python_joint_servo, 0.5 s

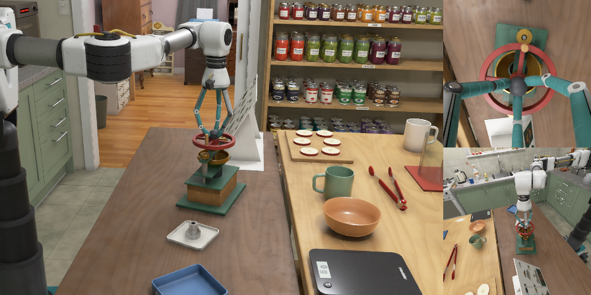R joints 88 22 -86 82 87 -93 -74, 660 -57 219, 0 0 -100, -69 72 0, 22, tips 0 -16 198, 17 9 199, -13 9 199. Torso joints 476. Base. Camera 564 -1395 700, 8 93 -37, 100 -8 3
arm.servo_j([1.536, 0.376, -1.494, 1.425, 1.520, -1.622, -1.285])
arm.gripper.move(0.022)
arm.move_thumb(0.000, -0.016, 0.198)
arm.move_index(0.017, 0.009, 0.199)
arm.move_middle(-0.013, 0.009, 0.199)
torso.move(0.476)
base.move(0.000, 0.000, 0.000)

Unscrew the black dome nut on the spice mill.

arm.servo_j([1.545, 0.378, -1.506, 1.426, 1.535, -1.619, -2.495])
arm.gripper.move(0.007)
arm.move_thumb(0.001, -0.004, 0.194)
arm.move_index(-0.006, -0.005, 0.189)
arm.move_middle(0.005, 0.005, 0.192)
torso.move(0.475)
